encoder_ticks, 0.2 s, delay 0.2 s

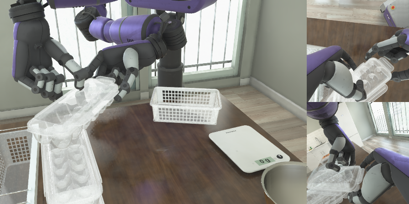R joints 65 -21 -84 71 -8 -115 165, 796 242 185, 83 22 -50, 27 -96 1, 60, tips 24 25 218, 27 142 219, 11 79 110, -18 75 98, -39 73 89. L joints 95 6 -89 47 78 -101 -42, 891 238 209, -10 78 -62, -11 61 79, 20, tips 29 -53 194, 29 -119 202, 11 -79 110, -18 -75 98, -39 -74 89. Torso joints 417. Camera 1415 884 590, -73 -52 -45, -58 82 -1
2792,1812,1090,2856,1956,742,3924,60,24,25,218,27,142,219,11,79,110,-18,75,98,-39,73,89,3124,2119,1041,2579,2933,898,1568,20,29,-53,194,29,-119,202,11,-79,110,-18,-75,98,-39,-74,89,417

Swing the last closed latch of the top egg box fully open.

2791,1812,1094,2860,1958,743,3926,45,31,59,213,29,107,214,11,79,110,-18,75,98,-37,72,89,3118,2147,1069,2608,2954,922,1573,1,31,-74,189,32,-97,193,11,-78,110,-18,-75,98,-38,-74,89,417
